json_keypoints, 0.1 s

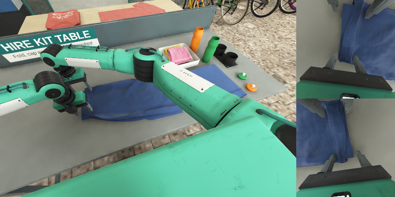R 619 177 36, -8 -8 -99, 2 100 -8, 71. L 489 175 35, 8 -9 -99, -3 -100 9, 53. Base. Camera 124 -20 541, 55 -19 -82, -32 -95 0
{"right": {"points": [627.9, 185.9, 155.0, 617.7, 131.8, 39.2, 619.7, 222.1, 32.2]}, "left": {"points": [480.1, 185.8, 154.3, 488.2, 138.6, 38.3, 490.6, 211.7, 32.0]}, "base": [0.0, 0.0, 0.000]}

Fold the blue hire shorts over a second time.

{"right": {"points": [628.3, 185.6, 148.8, 617.3, 131.2, 33.1, 619.4, 221.5, 25.9]}, "left": {"points": [480.3, 185.3, 147.3, 488.4, 137.6, 31.5, 490.9, 210.6, 24.8]}, "base": [-0.3, 0.1, 0.000]}
